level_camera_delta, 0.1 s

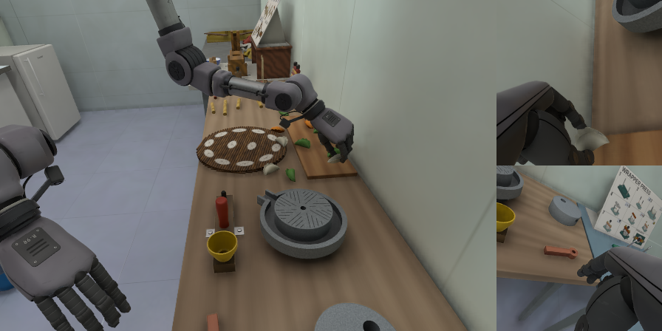R -250 375 241, 0 100 0, 88 0 -47, 96, tips 15 -12 123, 26 105 124, 5 106 125, -16 106 122, -40 102 103. L 241 417 676, 37 91 18, -60 8 80, 8, tips 15 -29 124, 22 -62 125, 5 -44 69, -11 -41 61, -27 -39 55. Base. Camera 483, -2 54 84, 100 4 0

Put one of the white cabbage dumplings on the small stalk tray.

R499500500 L448491512500516500492t501496499i500503499m500500499r500500500l500500500
